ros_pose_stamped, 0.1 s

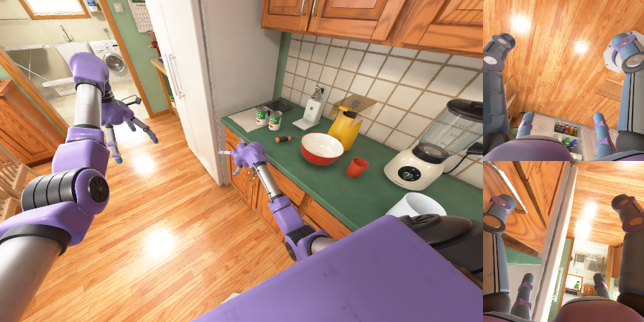R 770 -289 122, 72 2 -69, 30 89 34, 195, tips 0 -110 179, 110 0 179, 0 109 179, -109 0 179. L 779 203 374, -1 7 -100, -17 -98 -7, 195, tips 0 110 179, 110 0 179, 0 -110 179, -110 0 179. Camera 96 -32 791, 66 -28 -70, -39 -92 0
right_pose: {position: {x: 0.7697, y: -0.2885, z: 0.1224}, orientation: {x: 0.210, y: 0.895, z: 0.100, w: 0.381}}
right_gripper: {position: 0.1954}
right_thumb: {thumb_x: 0.0000, thumb_y: -0.1097, thumb_z: 0.1789}
right_index: {index_x: 0.1095, index_y: 0.0000, index_z: 0.1789}
right_middle: {middle_x: 0.0000, middle_y: 0.1095, middle_z: 0.1789}
right_ring: {ring_x: -0.1095, ring_y: 0.0000, ring_z: 0.1789}
left_pose: {position: {x: 0.7788, y: 0.2026, z: 0.3736}, orientation: {x: -0.996, y: 0.085, z: 0.007, w: 0.036}}
left_gripper: {position: 0.1954}
left_thumb: {thumb_x: 0.0000, thumb_y: 0.1098, thumb_z: 0.1788}
left_index: {index_x: 0.1099, index_y: 0.0000, index_z: 0.1788}
left_middle: {middle_x: 0.0000, middle_y: -0.1098, middle_z: 0.1788}
left_ring: {ring_x: -0.1099, ring_y: 0.0000, ring_z: 0.1788}

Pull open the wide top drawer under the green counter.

right_pose: {position: {x: 0.8028, y: -0.2992, z: 0.1082}, orientation: {x: 0.193, y: 0.903, z: 0.100, w: 0.370}}
right_thumb: {thumb_x: 0.0000, thumb_y: -0.1096, thumb_z: 0.1789}
right_index: {index_x: 0.1093, index_y: 0.0000, index_z: 0.1790}
right_middle: {middle_x: 0.0000, middle_y: 0.1093, middle_z: 0.1790}
right_ring: {ring_x: -0.1093, ring_y: 0.0000, ring_z: 0.1790}
left_pose: {position: {x: 0.7786, y: 0.2025, z: 0.3738}, orientation: {x: -0.996, y: 0.085, z: 0.007, w: 0.036}}
